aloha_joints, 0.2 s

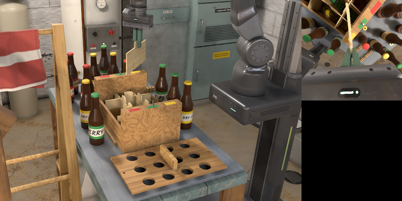R joints 18 27 86 0 67 -61, 478 -206 287, 0 -1 -100, 69 -72 0, 3. Torso joints 528. Base. Camera 1050 1099 741, -39 -81 -44, -90 43 3
[0.313, 0.463, 1.504, -0.008, 1.175, -1.071, 0.03, 0.528, 0.000, 0.000, 0.000]

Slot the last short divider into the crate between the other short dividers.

[0.234, 0.464, 1.506, 0.003, 1.173, -0.830, 0.00, 0.528, 0.000, 0.000, 0.000]
